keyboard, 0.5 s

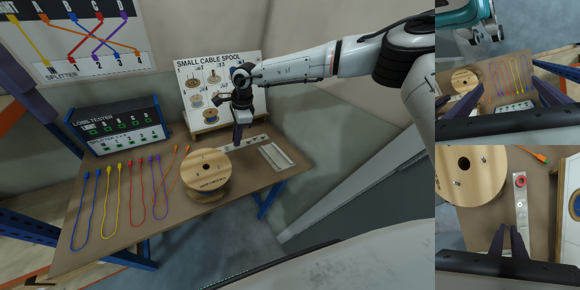R 77 418 428, 0 100 1, -13 -1 99, 16. L -307 113 154, 0 100 0, -96 0 -28, 128. Base. Camera 518, 0 72 70, 100 0 0

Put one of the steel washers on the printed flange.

R> a51 r42 s96 x3
